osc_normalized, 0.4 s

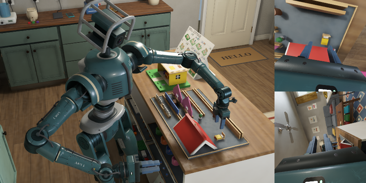R 489 -287 275, 74 68 -1, -1 0 -100, 24. L 540 327 101, -1 0 -100, 73 -68 -1, 52. Base. Camera 943 -1067 1213, -48 69 -54, 83 56 -2

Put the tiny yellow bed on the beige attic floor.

[0.000, 0.000, 0.000, 0.000, 0.000, 0.000, 0.57, 0.089, -0.074, -0.189, 0.000, -0.007, 0.056, 0.06, 0.000, 0.000, 0.000]
